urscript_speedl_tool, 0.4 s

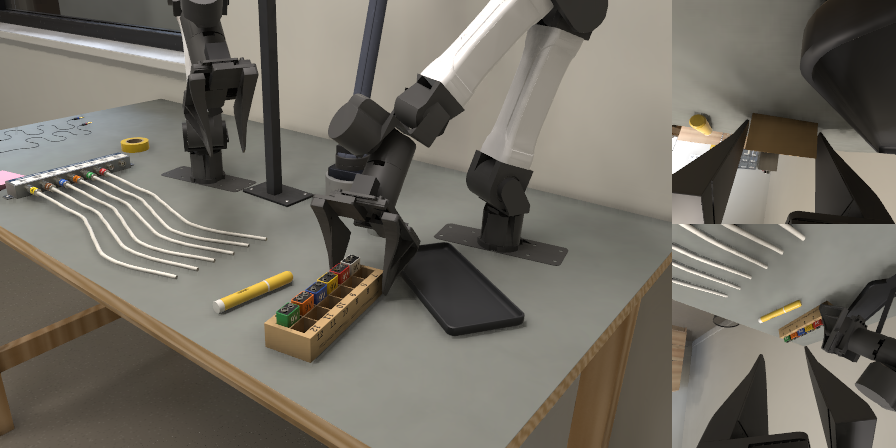R -159 265 887, 28 73 -62, 92 -2 40, 45. L 34 413 755, -34 69 -63, 87 -2 -50, 75. Camera 429, 0 40 92, 100 0 0

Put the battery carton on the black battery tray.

speedl(in_tool([0.000, 0.000, 0.000, 0.00, 0.00, 0.00]), a=5) # right
rq_move(102) # right
speedl(in_tool([-0.051, -0.006, 0.002, 0.04, -0.03, -0.02]), a=5) # left
rq_move(0) # left
